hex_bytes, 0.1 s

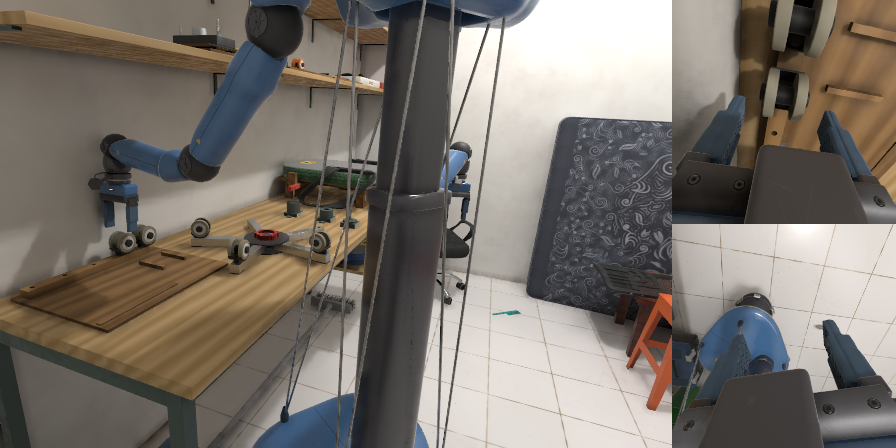R 428 355 1364, 0 100 0, 100 0 -3, 76. L -609 365 1109, -2 100 -6, 93 0 -36, 76. Base. Camera 483, 1 29 96, 100 -5 0

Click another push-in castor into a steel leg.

80080080080080080030B7F77FA8078008008002FE800800800
